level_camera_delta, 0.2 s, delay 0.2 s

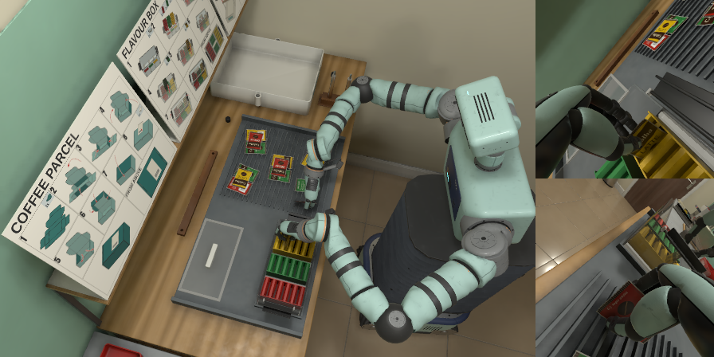R 176 1312 710, 0 100 1, -26 1 -97, 10, tips 13 26 104, 18 47 106, 3 50 105. L 94 1245 558, 0 100 3, 93 1 -36, 7, tips 12 -29 104, 18 -49 105, 3 -49 105. Base. Camera 1343, 2 85 52, 100 -2 0

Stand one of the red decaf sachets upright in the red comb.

R500500499499500500490t499505500i500494499m500494500 L500454499500500500501t500500500i499498500m500498500 B500500500
